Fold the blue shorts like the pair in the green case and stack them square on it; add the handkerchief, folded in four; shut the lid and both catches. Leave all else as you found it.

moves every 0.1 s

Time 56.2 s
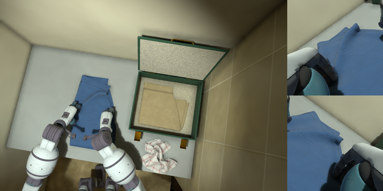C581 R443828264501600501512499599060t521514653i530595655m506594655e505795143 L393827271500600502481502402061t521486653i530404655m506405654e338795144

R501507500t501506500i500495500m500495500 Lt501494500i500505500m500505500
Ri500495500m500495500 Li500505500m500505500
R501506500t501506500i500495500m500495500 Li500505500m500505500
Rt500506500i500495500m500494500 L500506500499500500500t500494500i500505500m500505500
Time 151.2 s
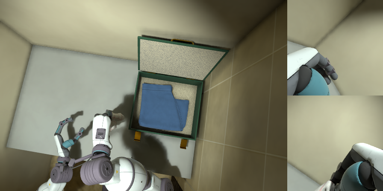C581 R458723260502595531507469595000t521547655i530565655m505561655e520765175 L409776253562517577578500437061t522483653i530401654m506402655e343791097

R498500505501504502500
R496499508502506503500
R496499509503507504500
R496499510503508504500
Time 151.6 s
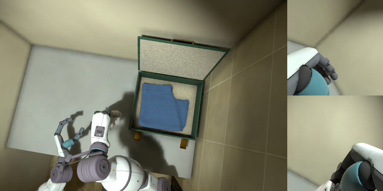C581 R457723264500594534517466593000t521547655i530565655m505561655e516765175 L409776253562517577578500437061t522483653i530401654m506402655e343791097

R496500510503509504500
R495499510504509504500
R495500510504509505500
R496499509503509505500
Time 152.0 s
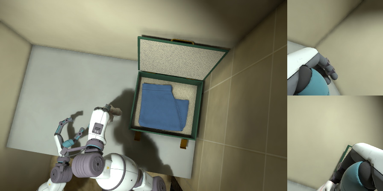C581 R455722268498592539531464588000t521548655i530565655m505561655e511766176 L409776253562517577578500437061t522483653i530401654m506402655e343791097

R496499509503509504500
R497500510504509504500
R496500509504508504500
R496500508503508504500
